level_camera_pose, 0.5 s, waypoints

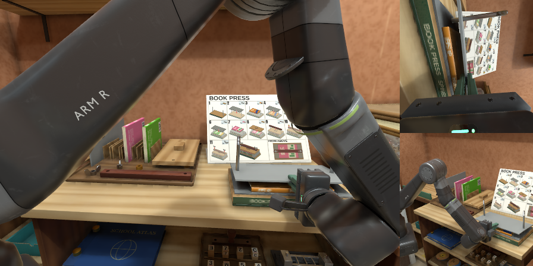R 242 249 474, 7 13 99, 1 -99 13, 4. Base. Camera 1118, 0 24 97, 100 0 0
R561562368507513599501401513004 B500500500

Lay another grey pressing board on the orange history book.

R561562368506513599501401513017
